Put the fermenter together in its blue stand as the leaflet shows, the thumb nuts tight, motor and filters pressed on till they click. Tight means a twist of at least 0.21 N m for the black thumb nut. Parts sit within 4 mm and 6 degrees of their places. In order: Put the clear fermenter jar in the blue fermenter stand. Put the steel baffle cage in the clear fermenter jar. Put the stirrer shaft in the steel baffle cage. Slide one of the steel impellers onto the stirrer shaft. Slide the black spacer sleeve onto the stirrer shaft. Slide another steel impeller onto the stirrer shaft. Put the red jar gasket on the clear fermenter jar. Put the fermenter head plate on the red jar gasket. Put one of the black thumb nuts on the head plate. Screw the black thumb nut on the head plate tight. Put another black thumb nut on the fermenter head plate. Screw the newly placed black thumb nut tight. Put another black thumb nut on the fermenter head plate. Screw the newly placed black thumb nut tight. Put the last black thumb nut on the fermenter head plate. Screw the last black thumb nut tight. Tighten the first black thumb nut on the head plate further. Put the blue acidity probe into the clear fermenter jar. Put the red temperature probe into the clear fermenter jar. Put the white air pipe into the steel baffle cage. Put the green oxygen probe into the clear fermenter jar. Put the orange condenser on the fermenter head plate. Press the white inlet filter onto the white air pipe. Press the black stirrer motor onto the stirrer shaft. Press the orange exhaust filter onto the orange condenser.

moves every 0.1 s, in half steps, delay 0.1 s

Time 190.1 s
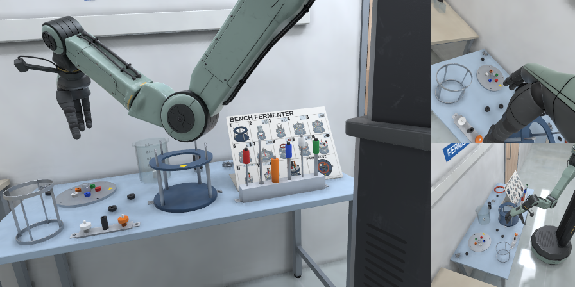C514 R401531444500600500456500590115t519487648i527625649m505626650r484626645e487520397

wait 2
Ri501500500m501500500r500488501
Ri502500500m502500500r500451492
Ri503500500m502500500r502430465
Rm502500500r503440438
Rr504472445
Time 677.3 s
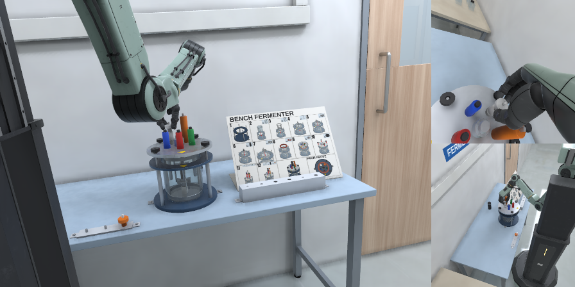C514 R456541500500600499417501556022t520535648i531575650m509577649r487551568e459512410

R501508498
hold
hold
R500502500t502525492i498487496m499488495r500500499
Rt501508498i499496499m500496499r500500499
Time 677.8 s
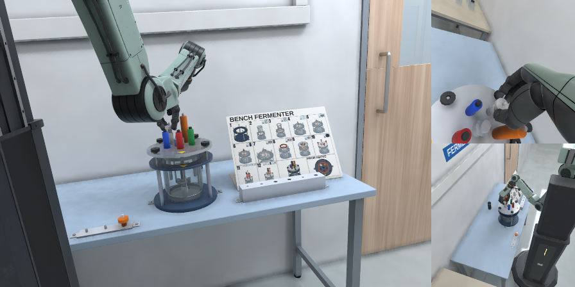C514 R456542500500600499417501556022t520535648i531575650m509577649r487551568e459512410

Rt500499500i500501500m500501500r500500501
Rr500500501
Ri500501500m500501500
Rt500500499i500501500
Rt500498500i500503500m500503500
Rt500494500i499508500m500507500r500499503
Rt500493501i499508500m500508500r500499506
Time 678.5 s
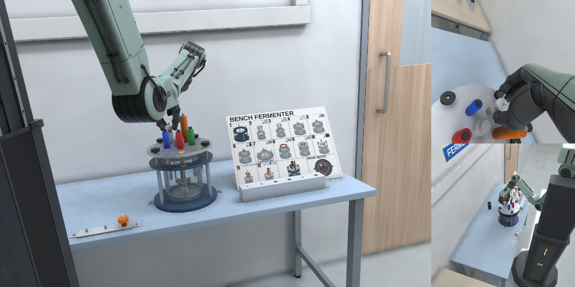C514 R456543500500600499417501556029t519532648i531579650m509580650r487551568e459512410

Rt500496501i500505500m500504500r500499506
Rt500499500r500499506
Rr500498505
Rr500498504
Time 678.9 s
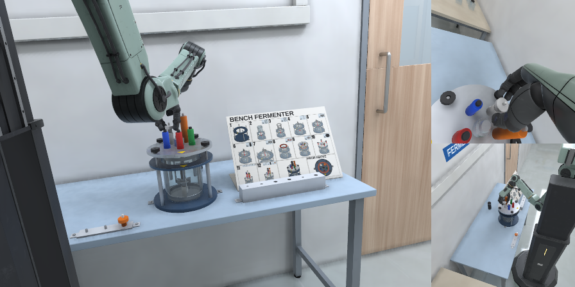C514 R456543500500600499417501556040t519527649i531585650m509586650r487550576e459512410

hold
Rr500500501
hold
R500496500r500500501
R500476500
R500456500
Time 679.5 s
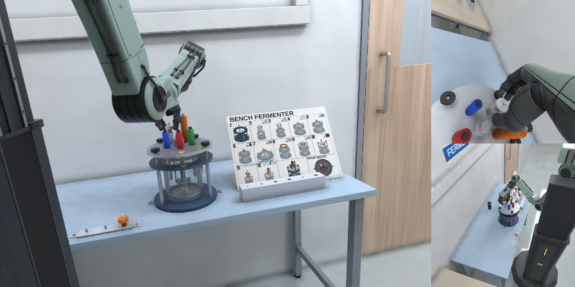C514 R456542500500600499417501556039t519527648i531585650m509586650r487548579e459512410

R500448500500508500500
R500450500500518500500
R500468500500528500500
R500490500500534500500
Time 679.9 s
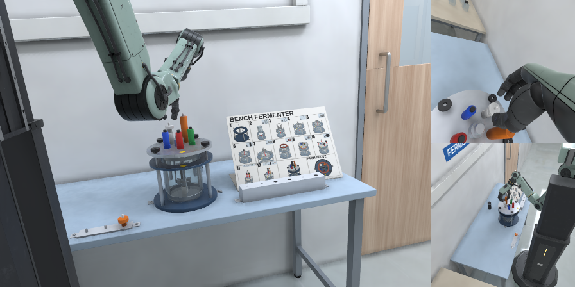C514 R456532500500600500421501561039t519527648i531585650m509586650r487548580e459511412

R501500498500536500500
R500500500500536500500
R501500505500536500500
R503502511500536500500
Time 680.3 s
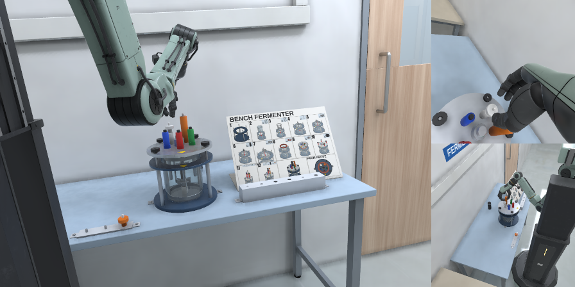C514 R456530500500600499440501580039t519527648i531585650m509586650r487548580e457513406

R504502516501536498500
R508500523501536498500
R512500532503536499500
R513500542503536499500
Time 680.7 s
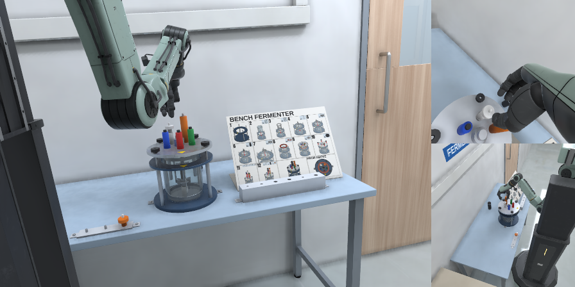C514 R458531504500600499465501594039t519527648i531585650m509586650r487548580e455514404

R513504549500536500500
R515506555500536500500
R516510557501536498500
R516512560501536498500
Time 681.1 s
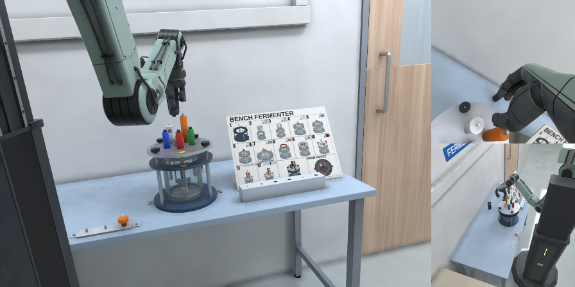C514 R461531514499600499493501600039t519527648i531585650m509586650r487548580e454512409

R517514563503536499500
R516516564503538499500
R518518565501538498500
R517518567501536498500
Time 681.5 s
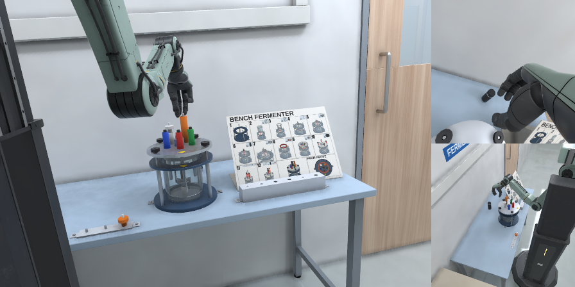C514 R464535528499600500521501598039t519527648i531585650m509586650r487548580e453509418

R517518567501536498500
R518518565501536498500
R516518564503536499500
R516518564504536498500
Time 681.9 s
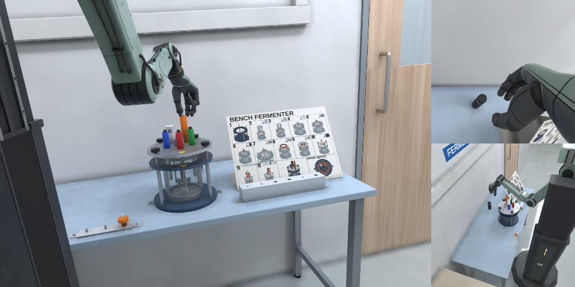C514 R468539543499600499548501588039t519527648i531585650m509586650r487548580e452502431

R516516562501534498500
R514514556501530498500
R513512546501524498500
R510508531501518498500
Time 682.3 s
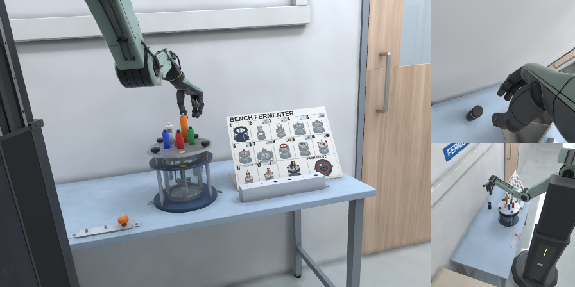C514 R471543557500600500569500573039t519527648i531585650m509586650r487548580e451491446

R505502515501510498500
R501500503
hold
hold
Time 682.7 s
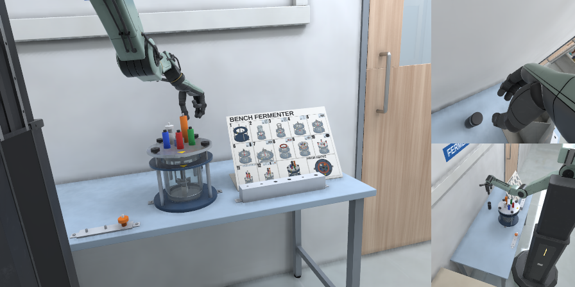C514 R473544561500600500575500566039t519527648i531585650m509586650r487548580e450486452

R500502500
R500508500e500508500
R500520500e500522500
R500534500e500536500
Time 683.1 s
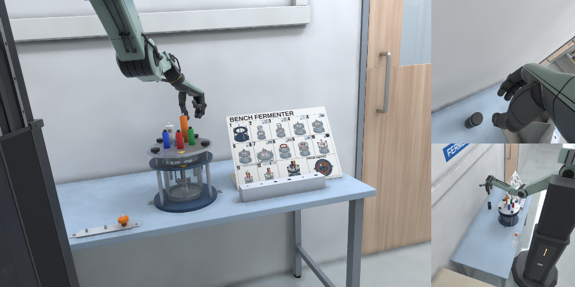C514 R473544561501600500575500566039t519527648i531585650m509586650r487548580e450486451

R500544500e500542500
R500554500e501542498
R500552500e501542498
R501542498e501542498
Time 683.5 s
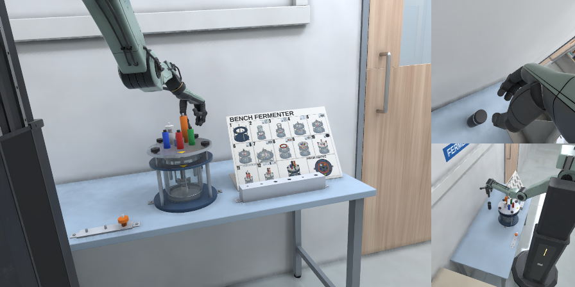C514 R473554561500600500575500566039t519527648i531585650m509586650r487548580e450495452

R501538498e501540498
R500536500e500540500
R500538500e500542500
R500540500e500542500
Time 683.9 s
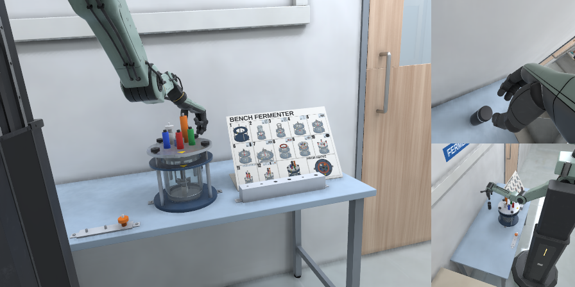C514 R473564561501600500575500566039t519527648i531585650m509586650r487548580e450504452

R500538500e501542498
R500526500e500540500
hold
hold
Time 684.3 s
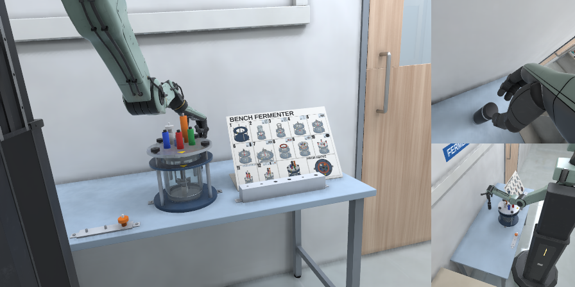C514 R473572561501600500575500566039t519527648i531585650m509586650r487548580e450513451

hold
hold
hold
R498504499t500496500i500504500m500503500
R498504499499500502500t500493500i500507500m500507500
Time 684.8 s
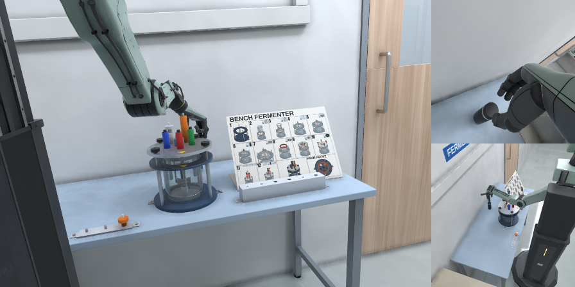C514 R473572561501600500575500566039t519527648i531585650m509586650r487548580e450514452

hold
hold
hold
hold
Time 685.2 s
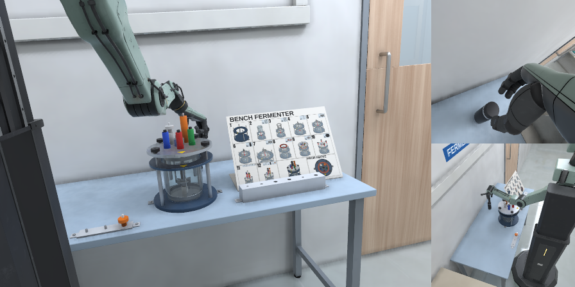C514 R472572561500600500575500566053t519520648i531592650m509593650r487548580e450514452

R500518500
R500536500
R501544498
R500546500
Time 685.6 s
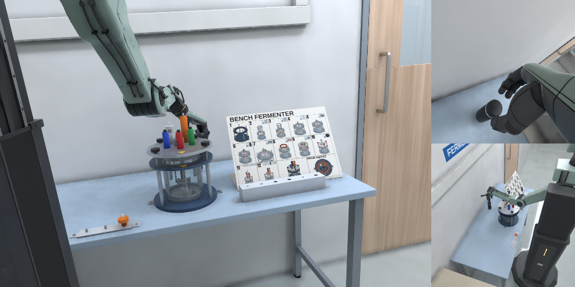C514 R472577561500600499575501566053t519520648i531592650m509593650r487548580e450513452

R500546500
R498542499
R498534499
R500526500
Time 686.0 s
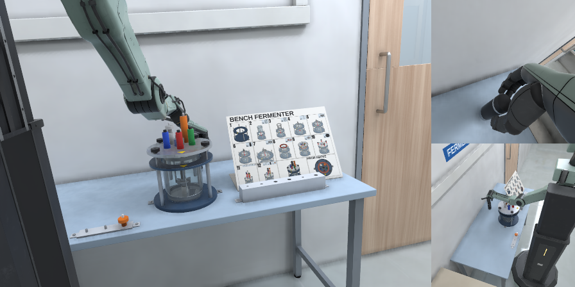C514 R472587561500600499575501566053t519520648i531592650m509593650r487548580e450512454

R501514498
hold
hold
Rt500502500i500497500m499498500
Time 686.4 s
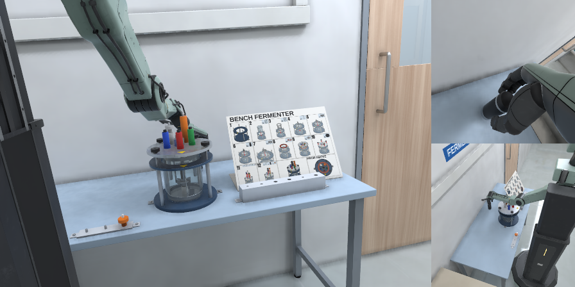C514 R472590561500600500575500566053t519520648i531592650m509593650r487548580e450511454

Rt500506500i500494500m499495500
Rm500495500
Ri500494500m500495500
R500500500t500503500i500494500m500495500
Rt500503500i500494500m500495500
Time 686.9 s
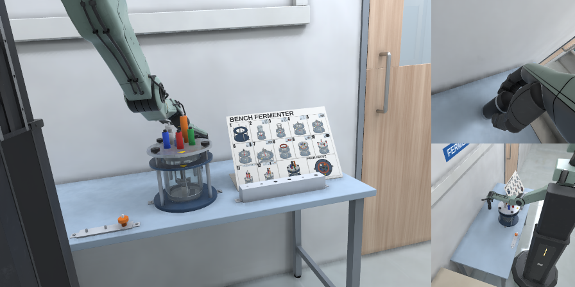C514 R472590561500600500575500566042t519525648i531586650m508588650r487548580e450511454

Rt500503500i499499499m500495500
Rt500504500m500495500
Rt500505499i499494499m500498499
Rt501517496i499487498m500493497r500500497
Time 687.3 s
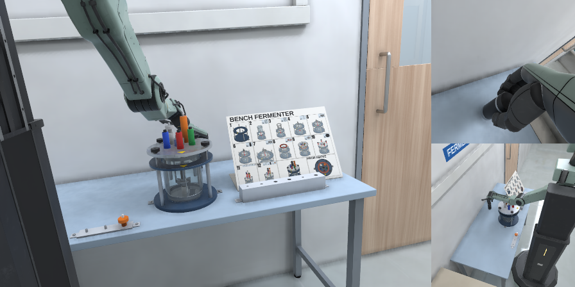C514 R472590561500600500575500566037t519527649i531584650m508583650r487548580e450511454

Rt502523494i499485497m500489496r500500496
hold
Rt502523494i498485496m499489496r500500496
hold
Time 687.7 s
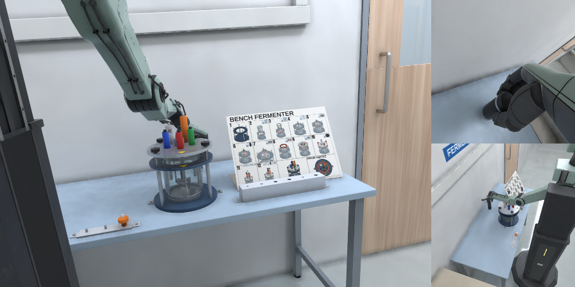C514 R472590561500600500575500566033t519529648i531581650m508582649r487548576e450511454

Rr500500497
Rr500501497
hold
Rr500501497
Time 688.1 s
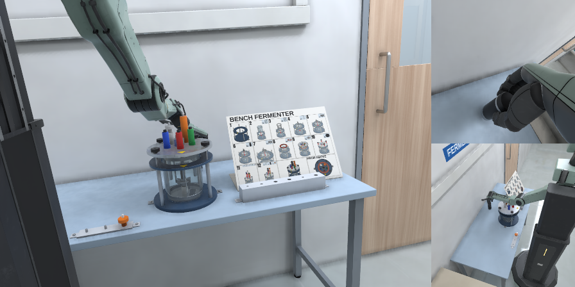C514 R472590561500600500575500566033t519529648i531581650m508582649r487548572e450511454

R500498500
R500488500r500501497
R500476500
R500462500t503527492i498485496m500488496r500501498
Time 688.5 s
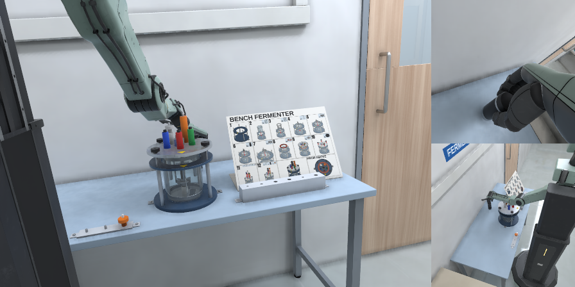C514 R472589561500600499575501566033t519529648i531581650m508581649r487550569e450511454

R500454500t503530491i498483495m500487495r499502499
R500454500t504533489i498481494m500485494
R500466500
R500482500
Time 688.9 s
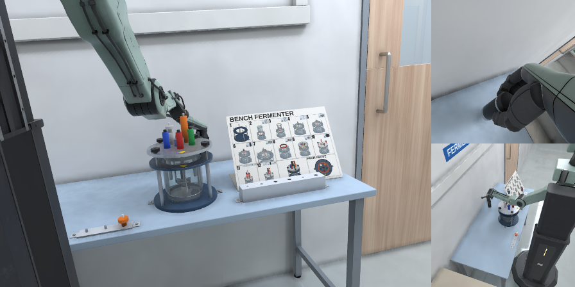C514 R472581561500600500575500566032t519529648i531581650m508581649r486552567e450513452

hold
hold
R500496500
R500488500e500492500
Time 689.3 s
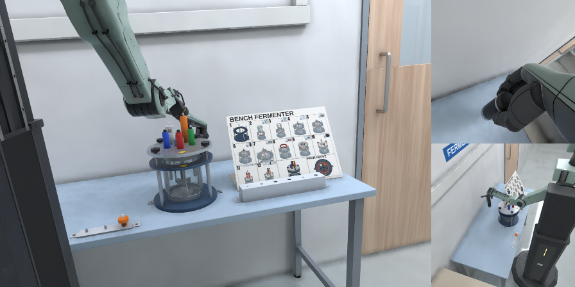C514 R472579561500600500575500566032t519529648i532581650m508581649r486552567e450513452

R500476500e499478497
R500462500e499466497
R499450497e499464497
R499450497e499464497
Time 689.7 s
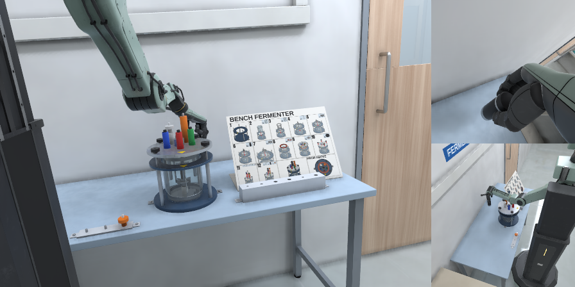C514 R472573561500600500575500566032t519529648i532581650m508581649r486552567e450509452

R500456500e500462500
R500460500e500462500
R500460500e500462500
R501462498e501462498
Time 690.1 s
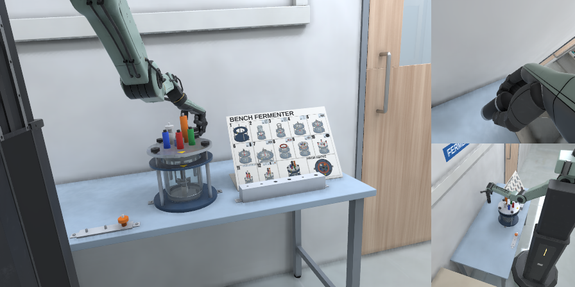C514 R472563561500600500575500566032t519529648i532581650m508581649r486552567e450501452

R501460498e501462498
R501462498e500462500
R500462500e500462500
R500464500e500462500
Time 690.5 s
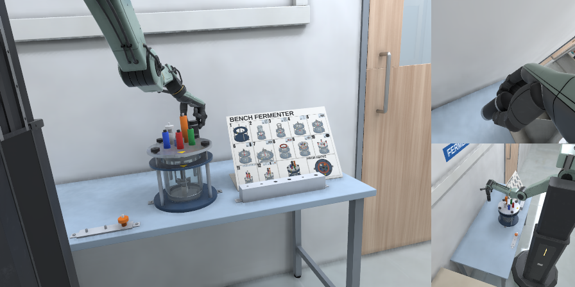C514 R472555561500600500575500566032t519529648i532581650m508581649r486552567e450492452

R498474499e500464500
Re500480500
hold
hold
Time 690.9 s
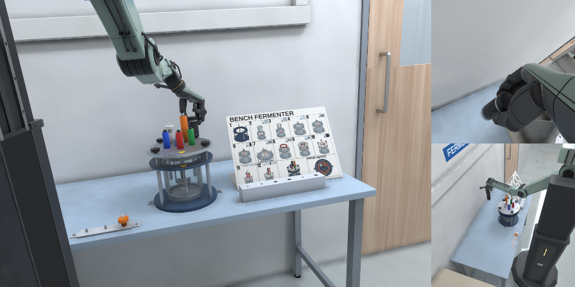C514 R472551561500600500575500566032t519529648i532581650m508581649r486552567e450485452

hold
hold
R497488489502494501500
R493480475502486501500
R490472462500478500500
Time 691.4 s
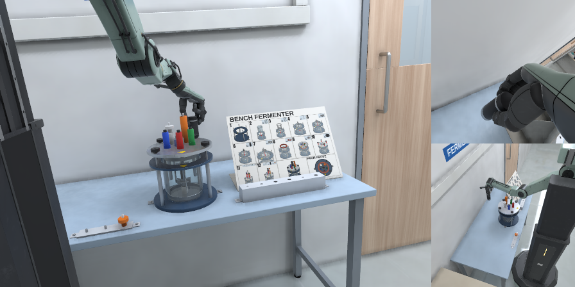C514 R472551560499600500573500568032t519529648i532581650m508581649r486552567e450487450

R486468455500472500500
R486464453500470500500
R486462448497468501500
R484462447497466501500
